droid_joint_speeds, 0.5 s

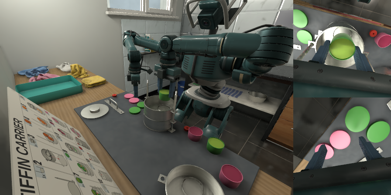R joints 115 57 -119 124 -82 77 -83, 369 -227 76, 0 0 -100, 56 83 0, 77. L joints 111 17 -95 105 -71 86 -93, 372 1 161, 0 0 -100, -1 100 0, 56. Torso joints 345. Base. Camera 815 368 433, -59 -66 -47, -75 66 1

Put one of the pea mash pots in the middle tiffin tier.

[0.00, 0.00, 0.00, 0.00, 0.00, 0.00, 0.00, 0.30, -0.11, 0.00, -0.09, 0.06, -0.14, -0.11, 0.03, 0.58, 0.000, 0.000, 0.000, 0.000]
